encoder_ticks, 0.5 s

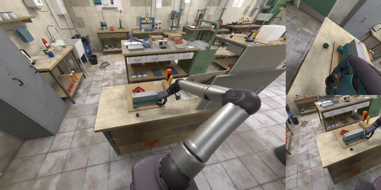R joints 64 51 57 90 -4 59 -92, 509 -105 97, 0 0 -100, 23 97 0, 13, tips 15 27 124, 16 66 125, 6 44 66, -10 40 58, -21 40 53. Torso joints 678. Base. Camera 22 136 708, 71 -14 -69, -19 -98 0
2775,2630,2700,3077,1997,2723,998,13,15,27,124,16,66,125,6,44,66,-10,40,58,-21,40,53,678,0,0,2048

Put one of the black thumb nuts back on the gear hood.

2517,2734,2700,2620,1926,3118,912,0,16,41,120,17,52,122,6,45,63,-11,42,56,-21,42,51,678,0,0,2048
